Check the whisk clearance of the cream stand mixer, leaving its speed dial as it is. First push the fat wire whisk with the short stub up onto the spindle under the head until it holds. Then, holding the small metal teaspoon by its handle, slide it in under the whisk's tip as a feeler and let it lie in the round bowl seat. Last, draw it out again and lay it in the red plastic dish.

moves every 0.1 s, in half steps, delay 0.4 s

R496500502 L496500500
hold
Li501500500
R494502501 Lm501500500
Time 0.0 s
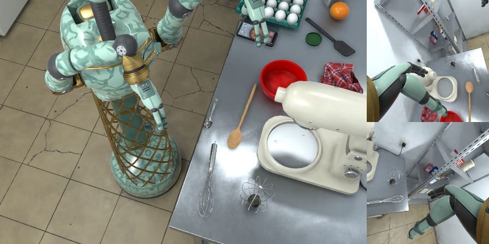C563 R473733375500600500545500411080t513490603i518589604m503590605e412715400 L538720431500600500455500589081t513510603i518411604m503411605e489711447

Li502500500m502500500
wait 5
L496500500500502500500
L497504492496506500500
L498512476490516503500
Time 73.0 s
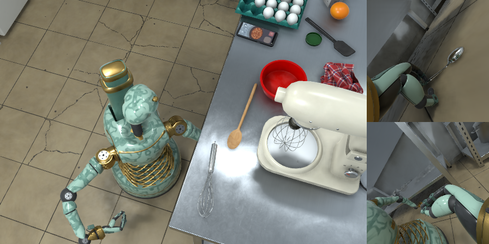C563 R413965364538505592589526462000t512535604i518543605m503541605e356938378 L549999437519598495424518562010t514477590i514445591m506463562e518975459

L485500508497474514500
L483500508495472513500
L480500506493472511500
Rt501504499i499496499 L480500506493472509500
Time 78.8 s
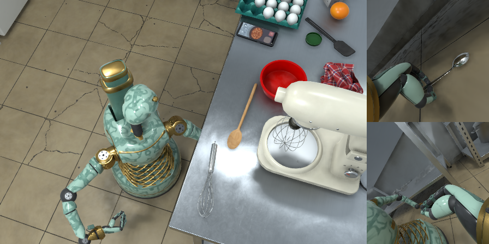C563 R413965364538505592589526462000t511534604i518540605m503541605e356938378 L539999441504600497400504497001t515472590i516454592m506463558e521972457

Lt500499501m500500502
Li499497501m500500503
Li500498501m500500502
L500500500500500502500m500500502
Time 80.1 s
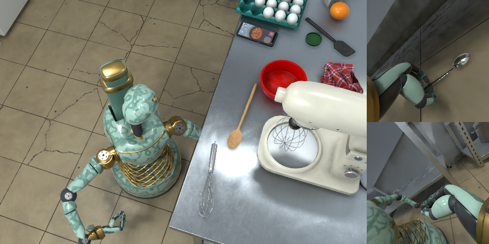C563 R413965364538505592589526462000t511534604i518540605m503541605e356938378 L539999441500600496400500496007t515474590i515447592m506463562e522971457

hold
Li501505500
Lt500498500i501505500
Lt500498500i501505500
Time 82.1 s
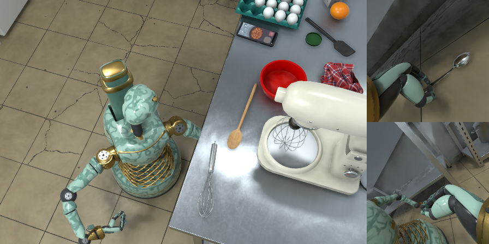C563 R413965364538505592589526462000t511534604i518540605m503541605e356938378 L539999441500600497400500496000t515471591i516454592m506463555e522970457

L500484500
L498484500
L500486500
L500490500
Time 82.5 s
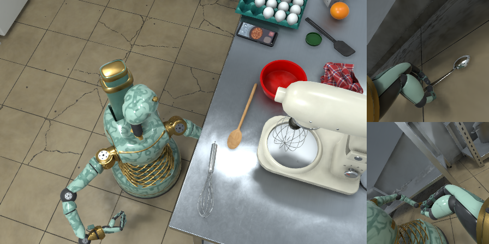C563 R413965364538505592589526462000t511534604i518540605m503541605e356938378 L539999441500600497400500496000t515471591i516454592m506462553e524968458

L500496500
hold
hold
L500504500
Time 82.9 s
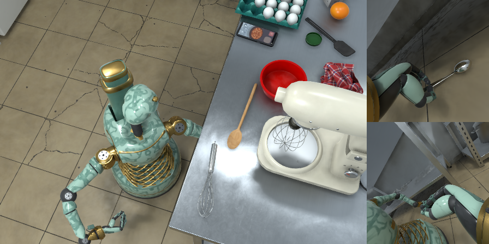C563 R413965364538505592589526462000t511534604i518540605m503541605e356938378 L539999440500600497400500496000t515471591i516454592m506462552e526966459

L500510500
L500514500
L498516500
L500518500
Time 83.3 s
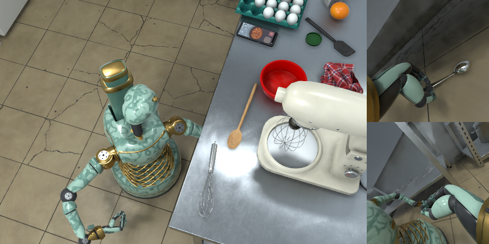C563 R413965364538505592589526462000t511534604i518540605m503541605e356938378 L539999440500600497400500496000t515471591i516454592m506462552e526966459

L500518500
L500514502
L500510500
L500506500
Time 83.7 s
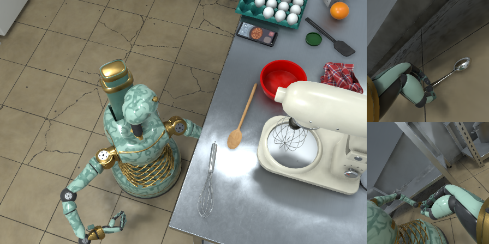C563 R413965364538505592589526462000t511534604i518540605m503541605e356938378 L539999440500600497400500497000t515471591i516454592m506462552e524969458

hold
hold
Lt501493496i501505497
Lt500498499i500502499
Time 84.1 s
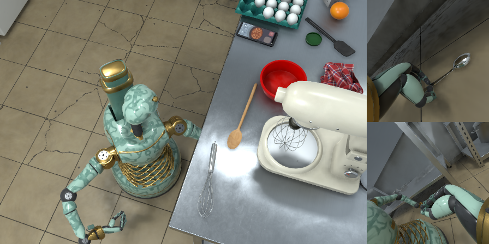C563 R413965364538505592589526462000t511534604i518540605m503541605e356938378 L539999440500600497400500496000t515470591i516454592m506462552e522970457

Lt500501500i500499500
Lt500502500i500498500
Lt500504500i500496500
Lt500507501i499491500m500501502
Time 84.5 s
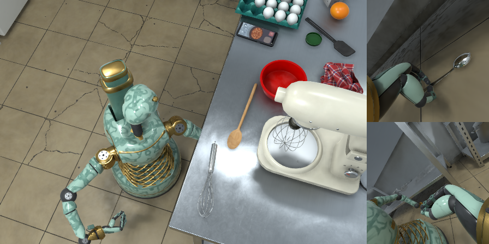C563 R413965364538505592589526462000t511534604i518540605m503541605e356938378 L539999441500600497400500496000t515470591i516454592m506462552e522970457

Lt500505500m500501505
Li499495500m499500506
Lm500500505
Lm500500505
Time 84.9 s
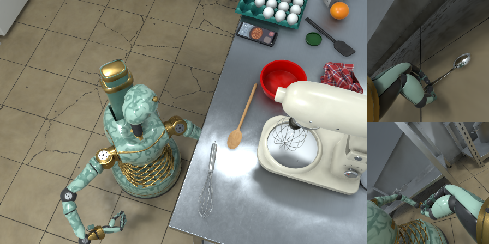C563 R413965364538505592589526462000t511534604i518540605m503541605e356938378 L539999441500600497400500496005t514474591i515450592m506462553e522970457

Lm500501504
hold
hold
hold
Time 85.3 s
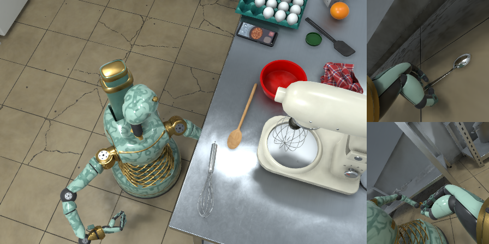C563 R413965364538505592589526462000t511534604i518540605m503541605e356938378 L539999441500600497400500496010t514477591i514445592m506463559e522970457

hold
L500498500
L500494500
L500488500500500498500
L498484500502500496500
L496482500503500490500
L496480500506500483500
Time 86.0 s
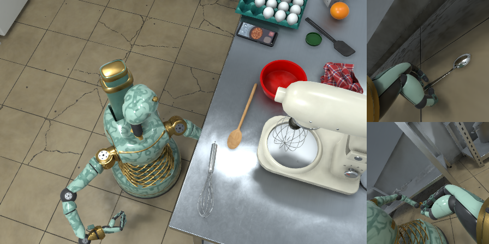C563 R413965364538505592589526462000t511534604i518540605m503541605e356938378 L539999440500600497400500496010t514477591i514445592m505464562e523970457

L494478499508500481500
L492480499508498479500
L494484499504498483500
L496488498503500490500e494508501
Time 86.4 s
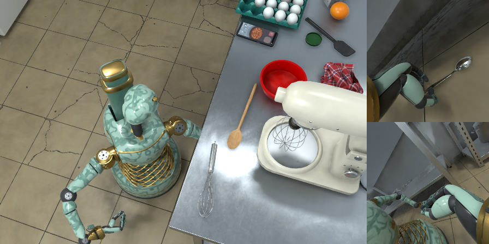C563 R413965364538505592589526462000t511534604i518540605m503541605e356938378 L539999441506600498400506496010t514477591i514445592m505464562e523969457

L500494498501500494500
hold
hold
hold
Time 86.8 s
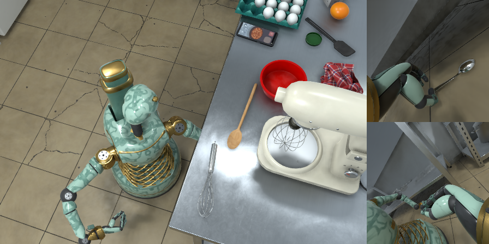C563 R413965364538505592589526462000t511534604i518540605m503541605e356937378 L538999440519598503402519496010t514477591i514445592m505464562e522970455

Lt500500501i500499502m500500501
Lt500506507i499492508m499499510
Lt500517513i500479513m499492527
Lt500525513i502473511m498468540
Lt500528506i503476504m499449533
Lt498519500i503488500m499454517
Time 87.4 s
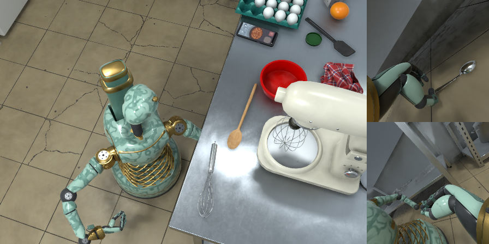C563 R413965364538505592589526462000t511534604i518540605m503541605e356937378 L538999440521598504402521496012t514478592i514443595m505464564e522970455

Li502494499m500472503
Lm500489499
Lm500496500
Lt500501500
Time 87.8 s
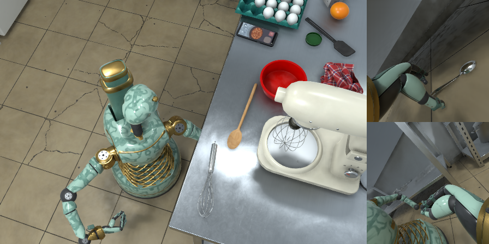C563 R413965364538505592589526462000t511534604i518540605m503541605e356937378 L538999440521598504402521496076t514506604i516414605m503421606e522970455

hold
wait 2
Lt500488501i500506501m500507500
L498502502500500498500t500483501i500512501m500512500
L498502502502500496500i500513501m500512500
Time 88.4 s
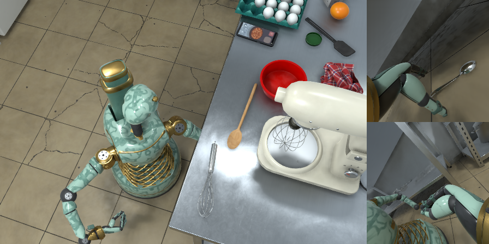C563 R413965364538505592589526462000t511534604i518540605m503541605e356937378 L538999440521598504402521496081t513511603i517411604m503410605e522970455

L500502500502500496500t500488500i500511500m500512500
L498502500500500496500t500487500i500511500m500512500
L498502500499500494500t500486500i500511500m500512500
L498502502499500492500t500487500i500511500m500512500
L498502502499500492500t500489500i501512500m500512500
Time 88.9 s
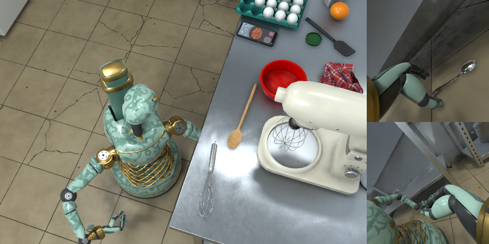C563 R413965364538505592589526462000t511534604i518540605m503541605e356937378 L538999440523597505403523496058t513494604i517425606m503423605e521971455

L496502500501500492500t500498500i501511500m500512500
L496504500501500490500t500498500i500506500m500506500
L498504502501500490500t500501500m500501500
L498504502501500488500t501489498i499507498m500503499
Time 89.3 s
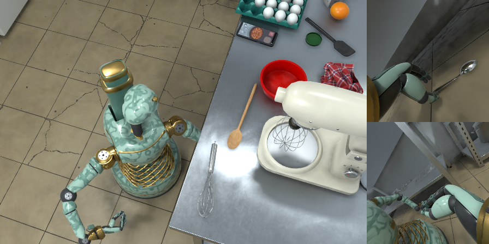C563 R413965364538505592589526462000t511534604i518540605m503541605e356937378 L537999441528596504404528496029t513479604i517438606m504438606e519973454

L496504502501500488500t500498500i500502500m500502500
L496504502499500488500t501491498i500508498m500505499
L496506500499500488500t502481492i500513495m500508497
L496506500501500486500t499502501i500498500m499500500
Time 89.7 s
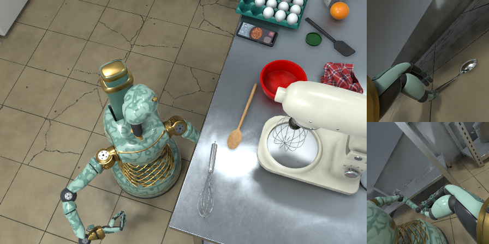C563 R413965364538505592589526462000t511534604i518540605m503541605e356937378 L537999441536593505407536497020t513477604i517445605m504443605e516976453

L496504502501500488500t499507502m500498501
L496504502501500488500
L498504502501500488500
L498504500499500490500
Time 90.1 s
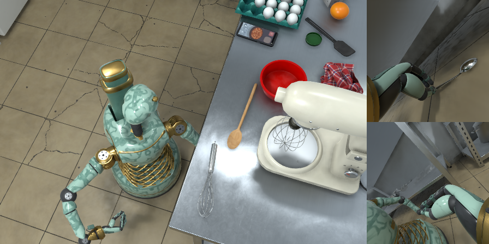C563 R413965364538505592589526462000t511534604i518540605m503541605e356937378 L537999441545589505411545497000t514464601i518454603m503450603e511980452

L496504500499500492500
L498502500499500494500
L498502500499500494500
hold
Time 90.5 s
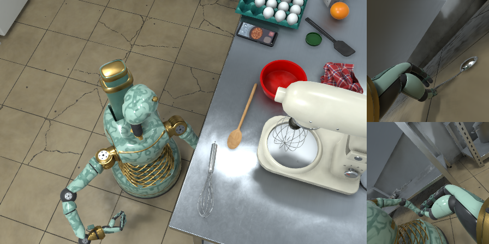C563 R413965364538505592589526462000t511534604i518540605m503541605e356937378 L536999442552585505415552497016t513475604i517446605m503446605e506984451

hold
hold
hold
L502504502502500500500
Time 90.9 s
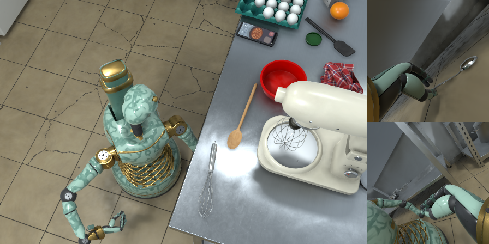C563 R413965364538505592589526462000t511534604i518540605m503541605e356937378 L536999441556583505417556497016t513475604i517446605m503446605e502986451

L504508502502502500500
L506510501
L506510499502502500500
L506508499
L508504501
L508502501
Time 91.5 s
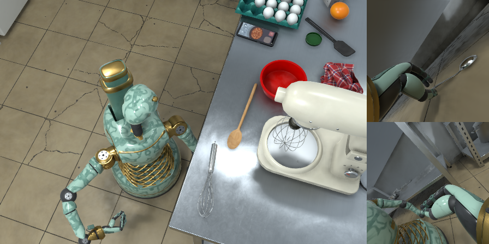C563 R413965364538505592589526462000t511534604i518540605m503541605e356937378 L537999442556583506417556498016t513475604i517446605m503446605e501986451

L508502499
L506502499
L504500502
hold
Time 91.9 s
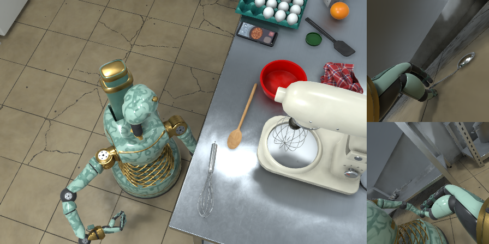C563 R413965364538505592589526462000t511534604i518540605m503541605e356937378 L538999442556583506417556499016t513475604i517446605m503446605e499987451

hold
hold
Lt500495500i500504500m500505500
hold
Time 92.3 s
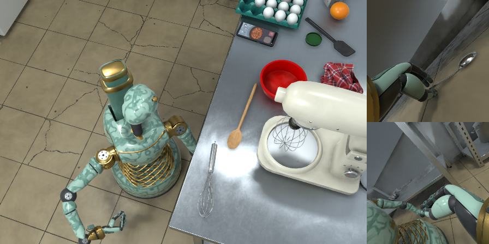C563 R413965364538505592589526462000t511534604i518540605m503541605e356937378 L539999442556583506417556499016t513475604i517446605m503446605e499987451

Lm500505500
Lt500496500i500504500m500506500
Lt500496500i500504500
Lt500496500i500504500m500506499
Lt499500500i500504500
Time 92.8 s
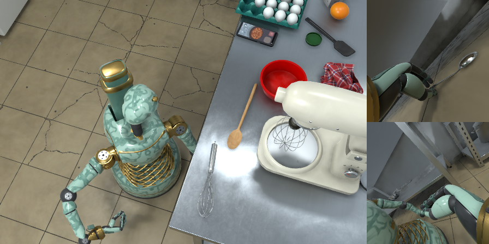C563 R413965364538505592589526462000t511534604i518540605m503541605e356937378 L539999442556583506417556499009t513471604i517449605m503450605e499987451

Lt500501500i500504501m500501500
Li500504500
Lt501491497i500503498m500502499
Lt502483494i499508495m500506497
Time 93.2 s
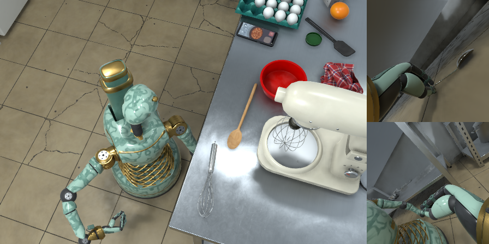C563 R413965364538505592589526462000t511534604i518540605m503541605e356937378 L539999442556583506417556499002t513468605i517453605m503455606e499987451

Lt502478491i499510494m501508496
Li499510495
hold
Lm500504498
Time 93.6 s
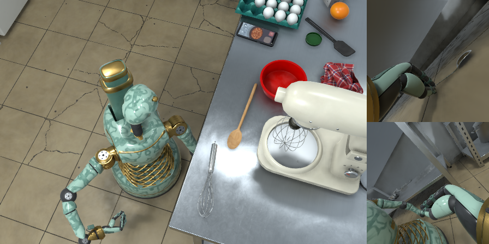C563 R413965364538505592589526462000t511534604i518540605m503541605e356937378 L539999442556583506417556499000t513467604i517458605m503457605e499987451

hold
hold
L500496500
L500492500
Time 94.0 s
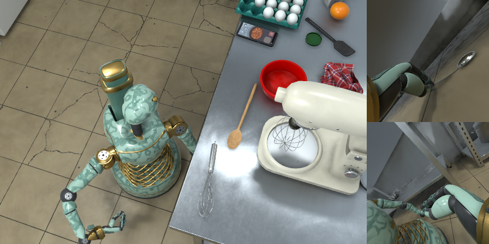C563 R413965364538505592589526462000t511534604i518540605m503541605e356937378 L539999442556583506417556499000t512462603i516456604m504460604e499987451

L500490500t502488494i501509496m500503498
L500488500t501496498i501503499m499500500
L500490500t500502500i501499500m499498501
L502492500
L500494500
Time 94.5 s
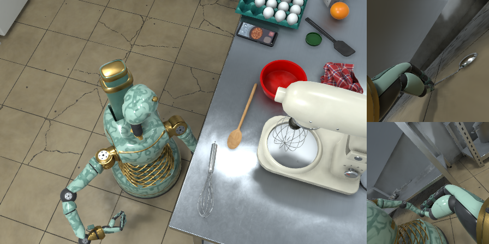C563 R413965364538505592589526462000t511534604i518540605m503541605e356937378 L539999442556583506417556499000t512462603i517456604m504460604e502986451

L500498500
hold
Li500501500
L500500500500500502500t501496499i500503499m500501499
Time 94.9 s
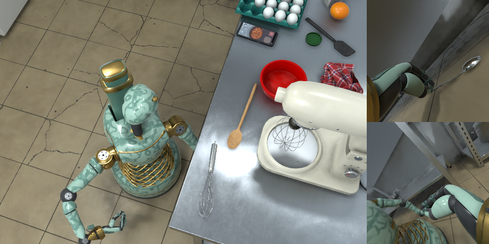C563 R413965364538505592589526462000t511534604i518540605m503541605e356937378 L539999442556583506417556499000t512464603i518455605m503458605e505984451

L502500500501502506500t501500500i500499500m500498500
L504500500499502512500t500507501i500494500m500492500
L506500499500502520500t500512502i500490501m500489501
L506498499501504526500m500489501
L506498499501504530500
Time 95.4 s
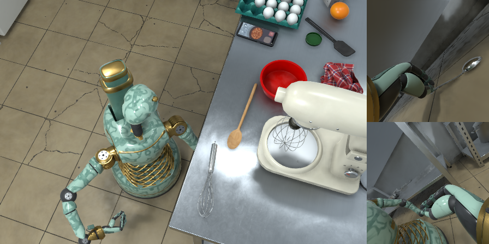C563 R413965364538505592589526462000t511534604i518540605m503541605e356937378 L539999442555583506417555499000t513464603i518455605m503458604e506984451

L508498499503504530500
L508500497503504530500
L508502497501504530500
L508502497501504530500
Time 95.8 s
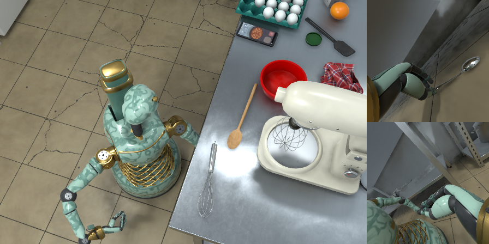C563 R413965364538505592589526462000t511534604i518540605m503541605e356937378 L540999442541591505409541502015t513474605i518446605m503447605e515977452

L508500499501504528500
L506500499500504522500
L504502500500502516500
hold
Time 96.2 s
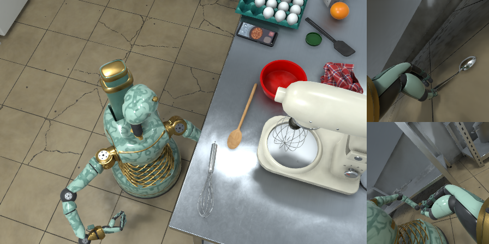C563 R413965364538505592589526462000t511534604i518540605m503541605e356937378 L541999441522597506403522505018t513476605i518445606m503445606e521971454

L502500500500500502500
hold
hold
L500504502502500504500
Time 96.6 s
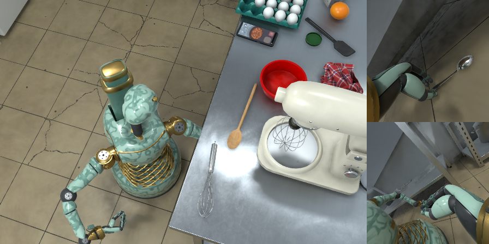C563 R413965364538505592589526462000t511534604i518540605m503541605e356937378 L542999441504600506400504507018t513476605i518445606m503445606e525966457

L500506504505500508500
L500508504505500506500
L502510504504500504500
L500510502
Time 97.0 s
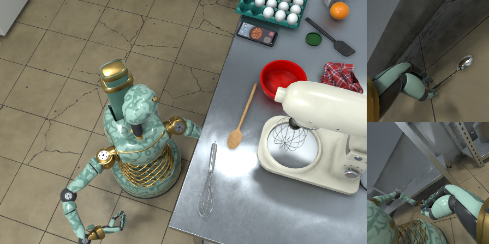C563 R413965364538505592589526462000t511534604i518540605m503541605e356937378 L542999441504600507400503508018t513476605i518445606m503445606e525965456

L500508502500500502500
hold
L500502500
hold
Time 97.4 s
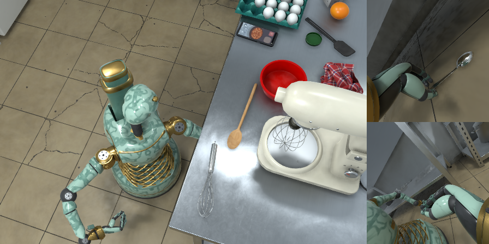C563 R413965364538505592589526462000t511534604i518540605m503541605e356937378 L542999442500599511400499508018t513476605i518445606m503445606e525966456

hold
Lt500494500i500505500m500505500
Lt500493500i500506500m500506500
Li500506500
Lt500494500i500506500m500506500
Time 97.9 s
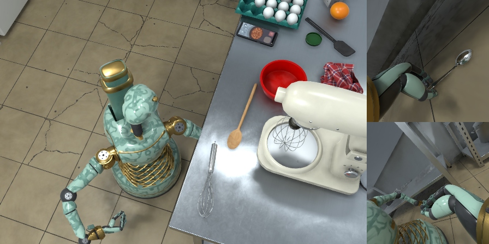C563 R413965364538505592589526462000t511534604i518540605m503541605e356937378 L542999442499599510400498508018t513476605i518445606m503445606e525966456

Lt500499500i500506500
Lt500496499i500503499m500502499
Lt501491497i499504498m501502498
Lt501486495i499505497m501502498
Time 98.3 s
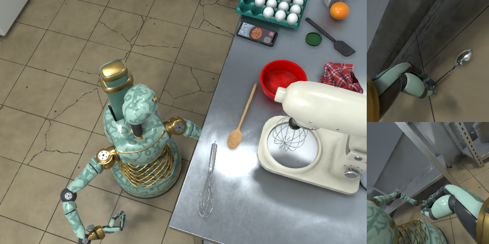C563 R413965364538505592589526462000t511534604i518540605m503541605e356937378 L542999442499599510400498508007t513470605i518451606m503451606e525966456

Li499506497
Li500508497m500504498
Lm500503499
hold
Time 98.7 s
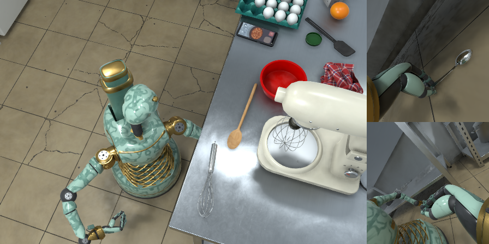C563 R413965364538505592589526462000t511534604i518540605m503541605e356937378 L542999442499599510400498508005t513469605i518452606m504451606e525966456

Lt500501502i500498501m500503501
Lt500506502e501502508
L498496500500500498500t500504501m500499501
L498492502500500496500t501497499i499504499m500500499
L496490500500500496500t501491497i499507498m500501499
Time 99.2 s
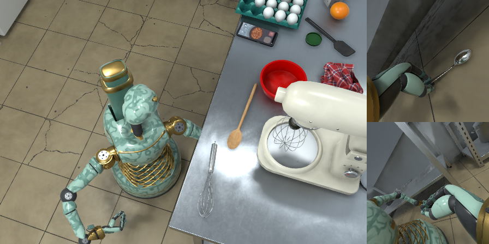C563 R413965364538505592589526462000t511534604i518540605m503541605e356937378 L542999442499599510400498508000t513463603i518455605m504455604e525966456

L496488500500500496500t501489497i499508498m500503499
L494486501499500494500
L494486501499500494500t501492497i500506497
L496488500500500496500t501492497i500507497m500502499
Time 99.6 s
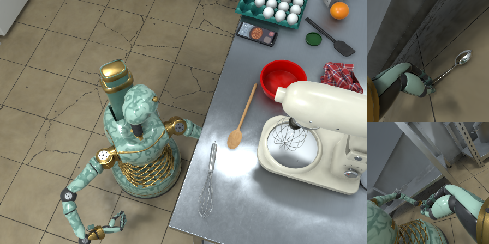C563 R413965364538505592589526462000t511534604i518540605m503541605e356938378 L542999442501599510400500508000t513465604i518455605m504456605e525966457

L498492500500500496500
L498496500t501492497
hold
hold
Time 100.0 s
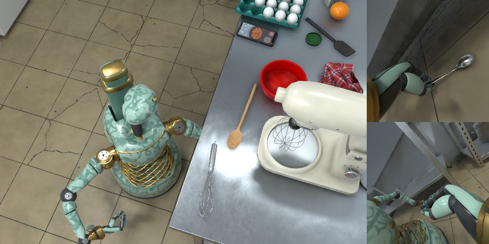C563 R413965364538505592589526462000t511534604i518540605m503541605e356938378 L541999442505599510400504508000t513463604i517456605m504457605e526965457

L498504500
L496506500498500500500
L496510500496500502500
L494514501494500503500
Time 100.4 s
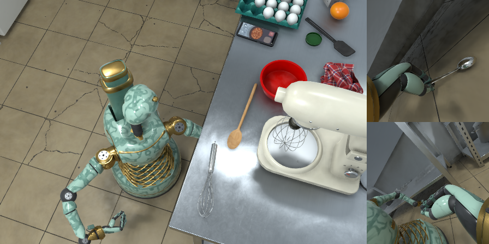C563 R413965364538505592589526462000t511534604i518540605m503541605e356938378 L541999442506599510400505508000t513463604i518456605m504458604e526965457

L492514503
L494514503496502500500
L494514501494502503500
L492514501
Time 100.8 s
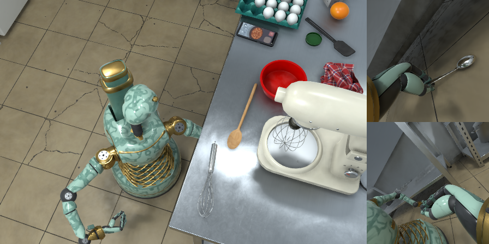C563 R413965364538505592589526462000t511534604i518540605m503541605e356938378 L539999442505600508400504507000t513463604i518456605m504458604e525966457

L494510501496500500500
L496508500
hold
hold
